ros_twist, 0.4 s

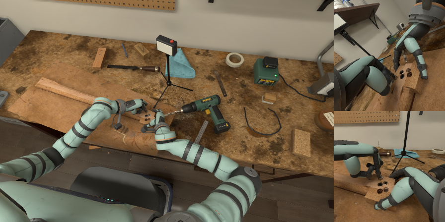R 422 -39 26, 16 69 -71, 97 -22 0, 67, tips 12 -2 105, 17 77 106, 3 78 106. L 448 -9 45, 16 -30 -94, -67 67 -33, 0, tips 18 -37 68, 14 -41 105, 5 -37 62. Base. Camera 119 -211 750, 44 12 -89, 20 -98 -4

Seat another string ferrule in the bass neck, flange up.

right_twist: {linear: {x: 0.000, y: 0.000, z: 0.000}, angular: {x: 0.00, y: 0.00, z: 0.00}}
right_gripper: {position: 0.052}
right_thumb: {thumb_x: 0.000, thumb_y: 0.000, thumb_z: 0.000}
right_index: {index_x: 0.000, index_y: 0.000, index_z: 0.000}
right_middle: {middle_x: 0.000, middle_y: 0.000, middle_z: 0.000}
left_twist: {linear: {x: -0.004, y: 0.003, z: -0.002}, angular: {x: 0.00, y: 0.00, z: 0.00}}
left_gripper: {position: 0.000}
left_thumb: {thumb_x: 0.000, thumb_y: 0.000, thumb_z: 0.000}
left_index: {index_x: 0.000, index_y: 0.000, index_z: 0.000}
left_middle: {middle_x: 0.000, middle_y: 0.000, middle_z: 0.000}
cmd_vel: {linear: {x: 0.000, y: 0.000}, angular: {z: 0.000}}
